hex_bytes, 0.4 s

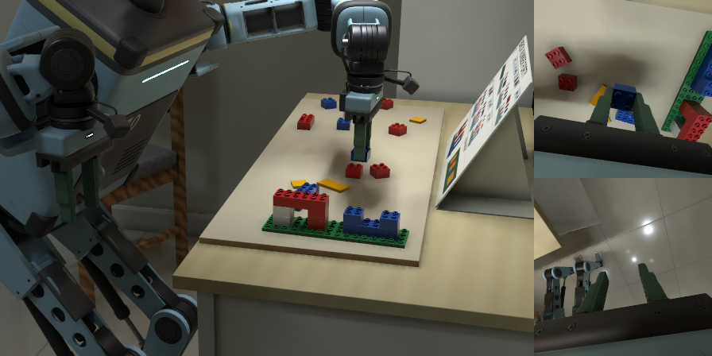R -258 465 1089, -1 100 1, -39 0 -92, 46. L 184 543 1548, 0 100 1, -33 1 -94, 30. Base. Camera 1436, 0 36 93, 100 0 0

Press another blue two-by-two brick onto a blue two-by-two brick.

8008008008008008009448D0CCC8127F980A79BFFA800800800
